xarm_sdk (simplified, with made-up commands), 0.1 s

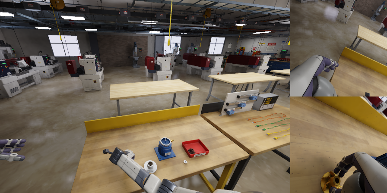R 643 -257 893, 0 0 -100, 56 -83 0, 30, tips 15 24 124, 24 69 125, 6 69 125, -10 40 65, -22 40 59. L 612 143 1314, 9 -81 -59, -97 -20 14, 96, tips 15 12 123, 21 -106 124, 4 -106 125, -13 -107 122, -28 -104 102. Base. Camera 125 -54 1644, 75 -53 -40, -57 -82 0
right.set_servo_cartesian([642.7, -256.7, 892.6, -179.9, -0.1, 34.2])
right.set_gripper_position(265)
right.move_thumb(15.0, 24.3, 124.4)
right.move_index(23.7, 69.5, 124.9)
right.move_middle(6.1, 69.0, 125.0)
right.move_ring(-9.8, 40.2, 65.4)
right.move_little(-21.8, 39.5, 59.4)
left.set_servo_cartesian([611.6, 143.3, 1314.0, 166.8, -53.1, -67.6])
left.set_gripper_position(850)
left.move_thumb(15.0, 12.0, 123.1)
left.move_index(21.1, -105.6, 124.2)
left.move_middle(4.0, -106.2, 125.3)
left.move_ring(-12.6, -106.9, 121.5)
left.move_little(-28.1, -104.4, 102.2)
base.move(0.0, 0.0, 0.0)

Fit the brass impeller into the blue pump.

right.set_servo_cartesian([643.4, -256.2, 892.6, -179.9, -0.1, 34.3])
right.set_gripper_position(252)
right.move_thumb(15.0, 26.9, 124.4)
right.move_index(23.7, 68.0, 124.9)
right.move_middle(6.1, 67.0, 125.0)
right.move_ring(-9.8, 40.1, 65.9)
right.move_little(-21.1, 39.5, 59.1)
left.set_servo_cartesian([612.0, 143.7, 1313.7, 166.8, -53.1, -67.6])
